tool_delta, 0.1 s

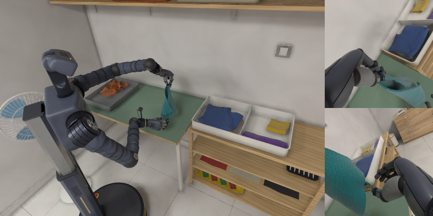R -68 939 1111, 62 34 71, 75 0 -66, 20, tips 15 30 124, 21 65 125, 4 66 125, -13 65 121, -28 67 109. L -21 708 1190, 2 100 9, -86 7 -51, 0, tips 15 -41 126, 24 -50 126, 6 -51 126, -10 -43 56, -22 -41 51. Base. Camera 1880, -6 60 80, 100 9 0

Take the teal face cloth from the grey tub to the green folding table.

R503500512500500500489t501510497i500494498m500497499r500500500l500500500 L500500500t502480493i498510496m500509495r500500500l500500500 B500500500
